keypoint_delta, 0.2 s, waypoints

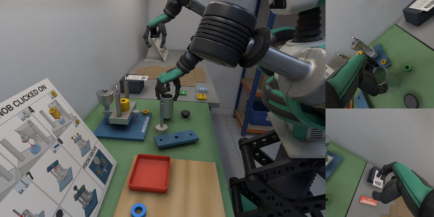R -30 152 927, 0 100 0, -96 0 27, 42, tips 15 18 124, 24 75 125, 6 76 125, -10 40 66, -22 39 59. L 22 322 726, -1 100 0, 99 1 -11, 33, tips 15 -13 124, 15 -79 126, 7 -45 62, -10 -43 56, -22 -42 51. Base. Camera 422, 1 46 89, 100 -2 0

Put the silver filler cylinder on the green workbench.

R501500500495499501504500500t500499500i500500500m500500500r500501499l500501499 L501520500484500502515500499t501480497i502519496m500501502r499501500l500500500 B500500500
